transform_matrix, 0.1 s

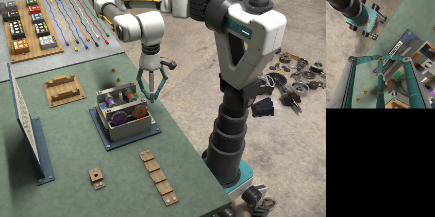R 305 -147 53, 0 1 -100, 100 -6 0, 9, tips 0 -10 199, 10 6 199, -11 6 199. Camera 760 571 777, -42 -60 -68, -82 57 0
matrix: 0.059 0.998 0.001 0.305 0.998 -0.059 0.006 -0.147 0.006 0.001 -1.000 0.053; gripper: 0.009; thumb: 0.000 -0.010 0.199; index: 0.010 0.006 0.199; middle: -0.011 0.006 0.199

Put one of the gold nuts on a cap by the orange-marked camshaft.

matrix: -0.193 0.981 -0.002 0.309 0.981 0.193 0.008 -0.145 0.008 0.000 -1.000 0.117; gripper: 0.000; thumb: 0.000 -0.002 0.196; index: 0.000 0.000 0.195; middle: -0.001 0.000 0.196
